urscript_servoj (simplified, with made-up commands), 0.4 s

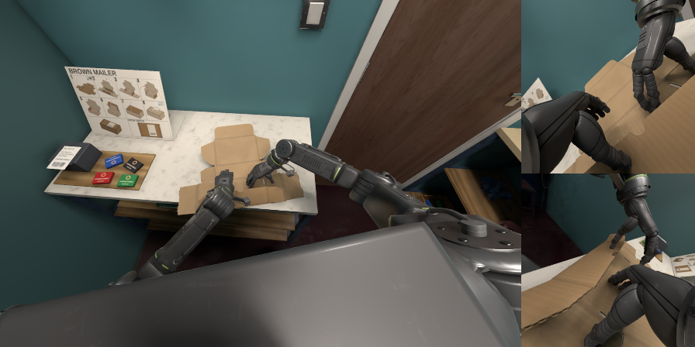R joints 36 29 -58 76 85 -63 -63, 441 -80 13, -13 4 -99, 0 100 4, 81, tips 11 -11 103, 18 88 105, 5 92 105, -10 90 103, -24 87 87. L joints 7 20 -49 110 -20 -64 53, 440 42 51, 23 -3 -97, -97 9 -23, 72, tips 14 5 104, 18 -79 106, 3 -79 106, -10 -80 102, -23 -79 90. Torso joints 816. Base. Camera 110 -14 670, 50 -10 -86, -19 -98 0
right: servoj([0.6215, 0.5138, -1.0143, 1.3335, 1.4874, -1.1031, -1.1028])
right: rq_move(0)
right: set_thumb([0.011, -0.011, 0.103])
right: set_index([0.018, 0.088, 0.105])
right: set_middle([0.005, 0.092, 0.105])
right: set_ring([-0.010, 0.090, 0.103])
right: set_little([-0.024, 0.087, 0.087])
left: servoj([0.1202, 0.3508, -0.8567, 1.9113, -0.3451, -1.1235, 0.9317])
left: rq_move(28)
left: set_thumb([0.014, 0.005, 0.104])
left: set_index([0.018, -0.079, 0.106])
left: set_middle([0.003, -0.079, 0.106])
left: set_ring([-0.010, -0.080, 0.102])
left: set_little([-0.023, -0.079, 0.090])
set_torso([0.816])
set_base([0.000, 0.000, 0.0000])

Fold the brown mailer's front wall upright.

right: servoj([0.6263, 0.5035, -1.0282, 1.3104, 1.4742, -1.1115, -1.1023])
right: rq_move(62)
right: set_thumb([0.012, 0.003, 0.104])
right: set_index([0.018, 0.073, 0.105])
right: set_middle([0.003, 0.076, 0.105])
right: set_ring([-0.010, 0.074, 0.102])
right: set_little([-0.023, 0.072, 0.092])
left: servoj([0.1047, 0.3252, -0.8747, 2.0381, -0.2073, -1.3602, 0.8192])
left: rq_move(78)
left: set_thumb([0.013, -0.007, 0.105])
left: set_index([0.018, -0.073, 0.105])
left: set_middle([0.003, -0.074, 0.105])
left: set_ring([-0.010, -0.069, 0.102])
left: set_little([-0.023, -0.072, 0.092])
set_torso([0.815])
set_base([0.000, 0.000, -0.0001])
